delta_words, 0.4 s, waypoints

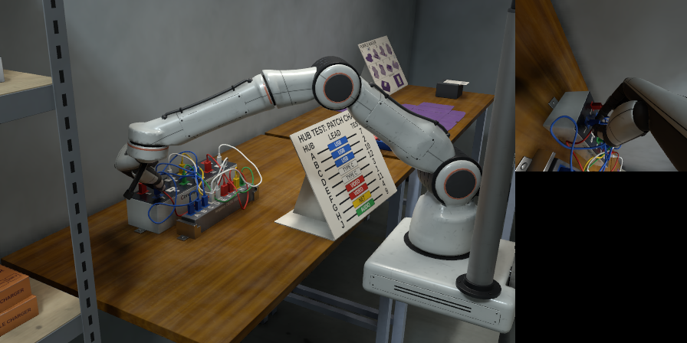R -263 561 1372, 34 73 60, -82 -9 57, 0, tips 21 52 176, 24 77 177, 10 64 89, -14 60 79, -31 60 72. Base. Camera 1560, 0 36 93, 100 -1 0

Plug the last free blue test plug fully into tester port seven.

R right 2 down 3 away 1 tipnear 8 tipleft 5t504514496i502486495m500500500r500499500l501500500 B500500500
